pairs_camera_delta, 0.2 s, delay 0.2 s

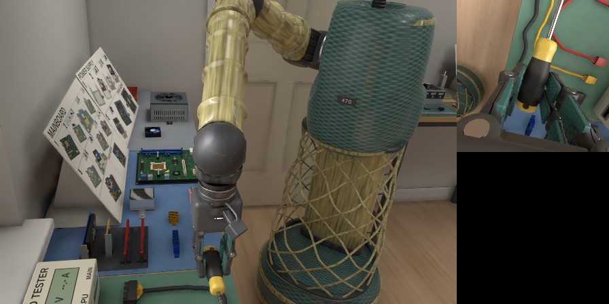R -29 200 711, -7 89 46, -98 4 -21, 32. Base. Camera 638, 7 -89 -45

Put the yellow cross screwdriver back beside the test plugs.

position x=+2 y=+15 z=+6 rotation rx=-0.2 ry=-0.3 rz=+0.6 grip=-32 | base forward=+0 left=+0 turn_left=+0.0
